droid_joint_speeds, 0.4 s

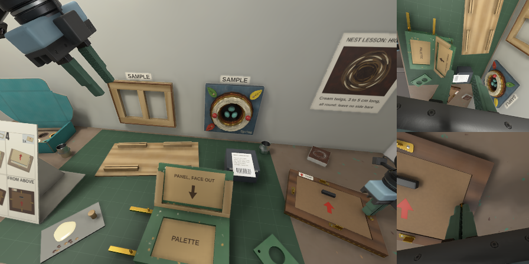R joints 120 56 -117 78 98 -70 6, 548 -444 37, 1 -1 -100, 23 -97 1, 2. L joints 1 128 50 103 129 -79 132, 458 280 413, 29 -23 -93, 96 7 29, 34. Torso joints 437. Base. Camera 180 20 525, 79 17 -58, 21 -98 0

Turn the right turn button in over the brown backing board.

[0.05, 0.03, -0.03, 0.12, -0.02, 0.01, -1.85, 1.00, 0.01, 0.01, 0.01, -0.01, 0.01, -0.01, 0.00, 0.69, -0.005, 0.000, 0.000, 0.000]
